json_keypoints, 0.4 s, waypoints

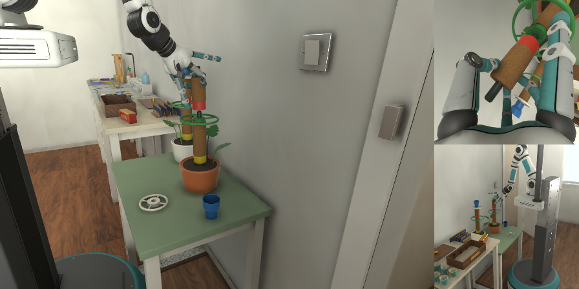R 534 41 402, 67 30 -68, -40 92 1, 45, tips 0 -30 145, 100 -32 140, 17 26 146, -17 26 146, -100 -32 140. Camera 289 -809 510, 33 87 -36, 94 -35 1
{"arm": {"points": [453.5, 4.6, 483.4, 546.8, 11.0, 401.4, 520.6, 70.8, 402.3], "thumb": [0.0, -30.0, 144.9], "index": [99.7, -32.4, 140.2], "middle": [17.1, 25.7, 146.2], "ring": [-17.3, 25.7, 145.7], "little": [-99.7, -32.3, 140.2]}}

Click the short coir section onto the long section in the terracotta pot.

{"arm": {"points": [455.7, 4.3, 473.0, 545.8, 17.3, 390.8, 525.4, 64.0, 391.6], "thumb": [0.0, 9.2, 117.7], "index": [99.6, -32.2, 140.6], "middle": [-3.3, -10.1, 118.2], "ring": [1.5, -9.4, 119.7], "little": [-99.6, -32.2, 140.6]}}
